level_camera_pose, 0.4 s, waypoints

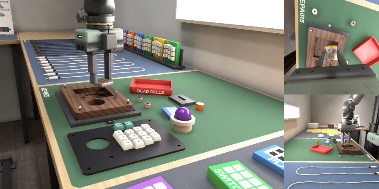R -99 175 612, 0 100 0, 70 0 72, 35. Base. Camera 235, 1 34 94, 100 -3 0
R475544403500600500570500572035 B500500500

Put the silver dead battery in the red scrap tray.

R496543417500600500514500599000
